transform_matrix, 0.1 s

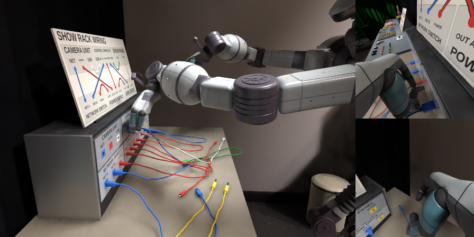R 778 -349 1133, 45 17 -88, 35 -94 0, 21, tips 24 29 134, 25 87 135, 9 54 93. L 941 93 983, 31 -1 -95, 3 -100 2, 2, tips 22 -40 135, 27 -70 137, 9 -56 78. Base. Camera 697 960 1275, 8 -96 -26, -100 -8 -1
right matrix: 0.819 0.351 0.454 0.778 0.309 -0.936 0.166 -0.349 0.483 0.004 -0.876 1.133; gripper: 0.021; thumb: 0.024 0.029 0.134; index: 0.025 0.087 0.135; middle: 0.009 0.054 0.093
left matrix: 0.950 0.028 0.311 0.941 0.034 -0.999 -0.013 0.093 0.311 0.023 -0.950 0.983; gripper: 0.002; thumb: 0.022 -0.040 0.135; index: 0.027 -0.070 0.137; middle: 0.009 -0.056 0.078
base: 0.000 0.000 0.000

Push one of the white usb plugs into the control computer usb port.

right matrix: 0.819 0.351 0.454 0.778 0.309 -0.936 0.167 -0.349 0.483 0.004 -0.875 1.133; gripper: 0.022; index: 0.025 0.088 0.135
left matrix: 0.949 0.028 0.315 0.946 0.034 -0.999 -0.012 0.094 0.314 0.022 -0.949 0.984; gripper: 0.000; thumb: 0.026 -0.054 0.128; index: 0.030 -0.058 0.130; middle: 0.009 -0.056 0.077
